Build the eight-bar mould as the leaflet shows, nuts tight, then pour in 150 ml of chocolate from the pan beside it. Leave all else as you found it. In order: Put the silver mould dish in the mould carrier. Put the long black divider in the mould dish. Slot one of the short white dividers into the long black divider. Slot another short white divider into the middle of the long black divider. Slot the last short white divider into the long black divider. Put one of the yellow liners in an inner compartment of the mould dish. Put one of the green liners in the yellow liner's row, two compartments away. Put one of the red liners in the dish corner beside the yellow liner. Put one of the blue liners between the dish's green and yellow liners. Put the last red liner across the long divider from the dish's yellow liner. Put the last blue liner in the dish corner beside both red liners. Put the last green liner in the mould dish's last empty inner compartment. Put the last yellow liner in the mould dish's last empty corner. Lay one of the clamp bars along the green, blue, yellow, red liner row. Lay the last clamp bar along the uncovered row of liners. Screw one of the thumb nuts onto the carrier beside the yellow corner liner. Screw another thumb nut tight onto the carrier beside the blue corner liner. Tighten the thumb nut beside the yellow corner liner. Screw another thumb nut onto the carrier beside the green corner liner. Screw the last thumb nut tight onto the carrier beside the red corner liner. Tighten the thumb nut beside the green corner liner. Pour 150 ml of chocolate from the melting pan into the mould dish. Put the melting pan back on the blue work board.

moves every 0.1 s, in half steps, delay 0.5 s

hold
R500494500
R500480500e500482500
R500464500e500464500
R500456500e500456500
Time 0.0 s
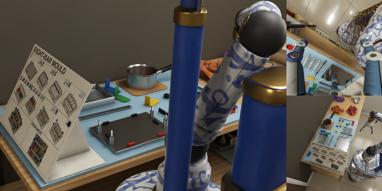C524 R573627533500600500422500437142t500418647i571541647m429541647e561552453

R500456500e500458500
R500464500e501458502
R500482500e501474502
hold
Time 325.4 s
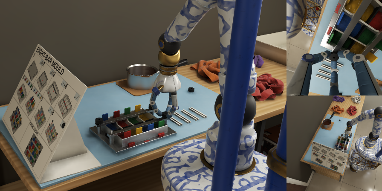C524 R522655560501600500465500594021t500481646i516510646m485509647e555534513

R499498498501612502500
R497498499501610502500
R497498499501610502500i485493492m514490492
R499498498501612502500
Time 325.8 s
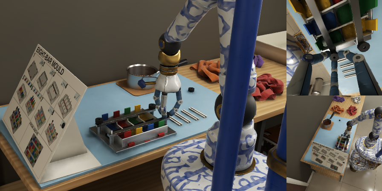C524 R522655560501600500548499588021t500482646i516510646m485510647e554534512

R499498498501612502500
R499498498500608500500
R500498500500580500500
R498498501500550500500
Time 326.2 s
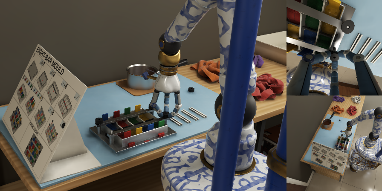C524 R522655560501600500597499522021t500482646i516510647m485510647e554534512

R499498498501538502500
R499498498501536502500i484493492m512491493
R499498498500534500500t499510496m513491492
R499498498500534500500e486500492
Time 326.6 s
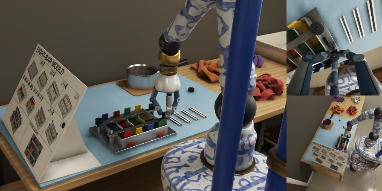C524 R522655560501600500586499450021t500482646i517510647m486510646e553534512

R499500498500532500500e471502482
R499500498500528500500e464504477
R499498498500526500500e463506475
R499500498500526500500e460508474
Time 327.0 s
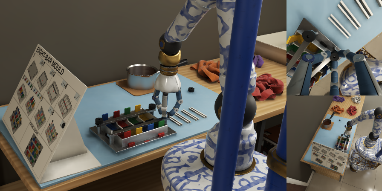C524 R522655560501600500569500428021t500481646i517510647m486509646e553534512

R499500498500526500500e460508477
R499498498500516500500
Rt499511495i484495492m512491493
hold
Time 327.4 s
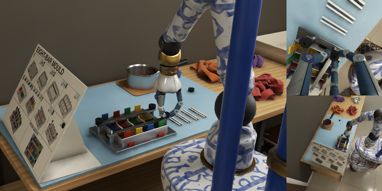C524 R522655560500600500551500414021t500481646i517510647m486509646e546535507

hold
Rt500506497i491497496m507495496e491504496
R499500498t500501500i499499500m501500500
R499500498500494500500t500499500i501500500m499501500e488504495
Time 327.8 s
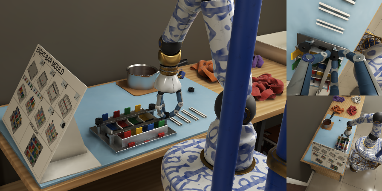C524 R522655560500600500540500408021t500481646i517509646m486509646e541536504

R500500500500490500500t500499500i501501500e488504495
R500502500499486498500t500498500i501501500m498501500e488506495
R500502500500478500500t500498500i502501500m498501500e491504496
R500500500500458500500t500493500i505503500m493504500
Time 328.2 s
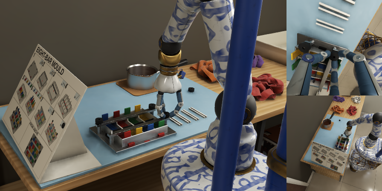C524 R522655560500600501540500408022t500480647i518510647m486509646e540536503

R500500500500436500500t500495500m493503500
R500500500498414501500
R500498500499394498500i501501500
R501498502500388500500
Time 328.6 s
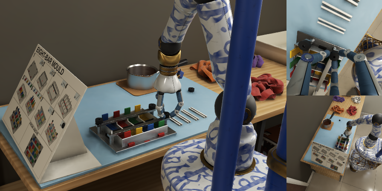C524 R522655560501600500550500413027t500478647i520511647m484510646e538537502

R500500500500386500500
R500500500500386500500
R500498500500386500500
R500498500500388500500
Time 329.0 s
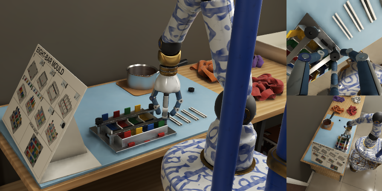C524 R522655560501600500591499459038t500473647i524513647m477513646e543535505

R500500500500386500500
R500500500499386498500
R501500502499388498500
R501500502500386500500
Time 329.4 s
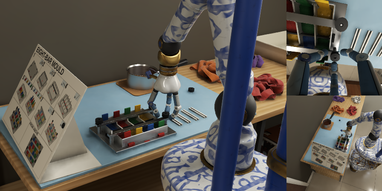C524 R522655560501600500590499543038t500473647i524513647m477513646e547535508

R500500500500386500500
R500498500499386498500
R500498500499386498500
R500500500499386498500
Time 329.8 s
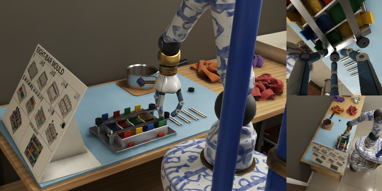C524 R522655560501600500525499597038t500473647i524513647m477513646e549534509

R500500500500386500500
R500500500500386500500
R500500500499386498500
R500500500499386498500
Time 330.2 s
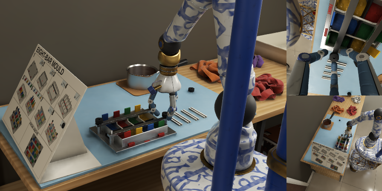C524 R522655560501600500443500582038t500473647i524513647m477513646e551534510

R500500500499386498500
R500500500500386500500
R500500500500386500500
R500498500499388498500
